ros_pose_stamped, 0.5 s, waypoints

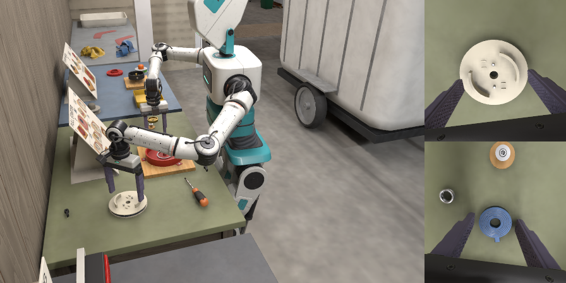R 383 -117 879, 0 0 -100, -99 -14 0, 74. L 522 392 917, 0 0 -100, 82 -57 0, 116. Base. Camera 420 1500 1745, -17 -85 -50, -98 20 0
right_pose: {position: {x: 0.3826, y: -0.1168, z: 0.8785}, orientation: {x: -0.754, y: 0.657, z: 0.000, w: 0.001}}
right_gripper: {position: 0.0742}
left_pose: {position: {x: 0.5225, y: 0.3916, z: 0.9169}, orientation: {x: 0.885, y: 0.465, z: 0.000, w: 0.002}}
left_gripper: {position: 0.1160}
base: {forward: 0.0000, left: 0.0000, turn_left: 0.000}

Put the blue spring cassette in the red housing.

right_pose: {position: {x: 0.3826, y: -0.1168, z: 0.8789}, orientation: {x: -0.754, y: 0.657, z: 0.000, w: 0.001}}
right_gripper: {position: 0.0452}
base: {forward: -0.0001, left: 0.0000, turn_left: 0.000}
